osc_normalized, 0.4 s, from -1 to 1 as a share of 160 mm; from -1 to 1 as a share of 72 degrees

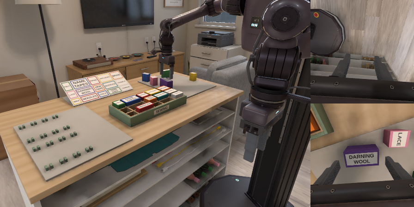R 263 -564 93, 0 0 -100, 18 -98 0, 99. L 388 297 168, 0 0 -100, 91 41 0, 51. Base. Camera 737 601 467, -30 -86 -41, -94 33 0

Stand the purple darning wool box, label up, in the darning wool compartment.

[-0.004, 0.007, -0.158, 0.001, 0.001, -0.009, -0.80, 0.000, 0.000, 0.000, 0.000, 0.000, 0.000, 0.08, 0.000, 0.000, 0.000]
